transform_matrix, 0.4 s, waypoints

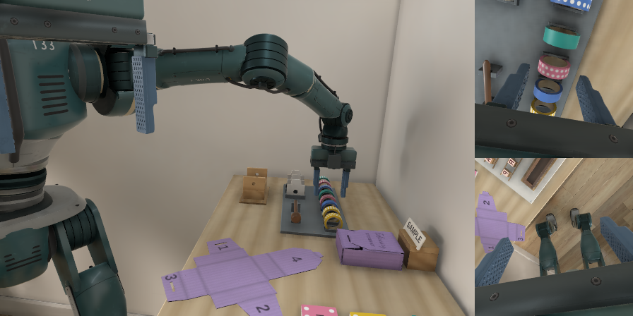R 443 -1 1131, 0 0 -100, 0 -100 0, 110. L 328 656 864, 0 0 -100, 80 60 1, 60. Base. Camera 748 -107 1186, -69 67 -27, 70 72 2
right matrix: 1.000 0.000 -0.001 0.443 0.000 -1.000 0.001 -0.001 -0.001 -0.001 -1.000 1.131; gripper: 0.110
left matrix: -0.596 0.803 0.005 0.328 0.803 0.596 0.003 0.656 -0.001 0.006 -1.000 0.864; gripper: 0.060
base: 0.000 0.000 0.000

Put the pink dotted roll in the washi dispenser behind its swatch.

right matrix: 1.000 0.000 -0.001 0.443 0.000 -1.000 0.000 -0.001 -0.001 0.000 -1.000 1.131
left matrix: -0.598 0.801 0.002 0.328 0.801 0.598 -0.003 0.656 -0.004 0.000 -1.000 0.836
base: -0.001 0.000 0.000
